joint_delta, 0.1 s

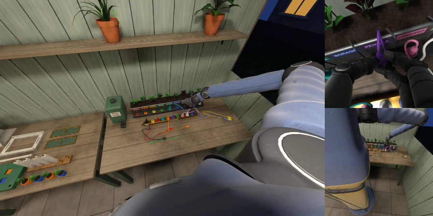R joints 80 72 -119 106 -22 -35 -133, 740 -567 925, 58 -12 -81, -45 -87 -19, 0, tips 0 -9 174, 15 18 179, -15 1 173. Torso joints 923. Base. Camera 128 -42 1736, 61 -26 -75, -40 -92 0

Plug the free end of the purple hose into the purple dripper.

R497498499498507500497501t500516492i500477491m500496499
